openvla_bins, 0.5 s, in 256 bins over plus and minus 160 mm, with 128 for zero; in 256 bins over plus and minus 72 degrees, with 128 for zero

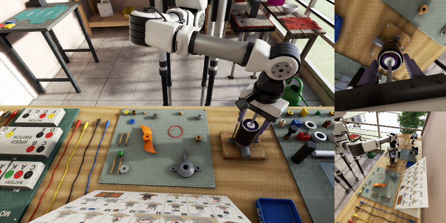R 265 39 549, 6 67 74, -66 -53 53, 60. Base. Camera 582, -6 -67 -74

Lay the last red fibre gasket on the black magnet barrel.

122 94 92 128 128 128 139 128 128 128
